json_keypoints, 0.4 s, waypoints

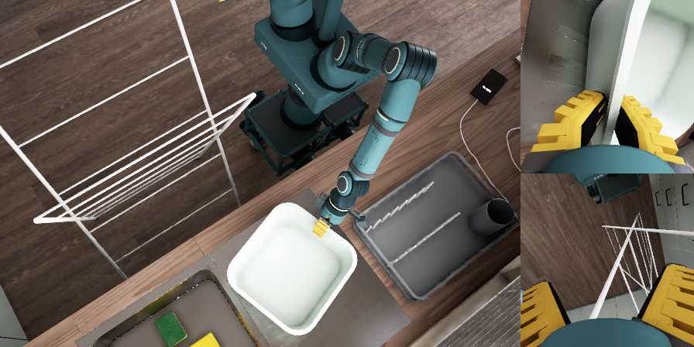R 344 -152 1305, 0 0 -100, 22 97 0, 87. L 441 538 1012, 48 15 -86, 82 26 51, 4. Camera 848 703 2365, -25 -28 -93, -82 57 5
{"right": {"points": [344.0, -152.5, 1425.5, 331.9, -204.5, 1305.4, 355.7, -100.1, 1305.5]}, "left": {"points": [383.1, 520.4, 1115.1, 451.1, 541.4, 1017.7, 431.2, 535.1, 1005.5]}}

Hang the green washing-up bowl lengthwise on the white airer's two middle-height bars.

{"right": {"points": [343.9, -152.3, 1425.5, 331.7, -204.3, 1305.5, 355.6, -100.0, 1305.6]}, "left": {"points": [385.2, 513.2, 1170.8, 452.5, 534.3, 1073.2, 436.0, 529.0, 1062.7]}}
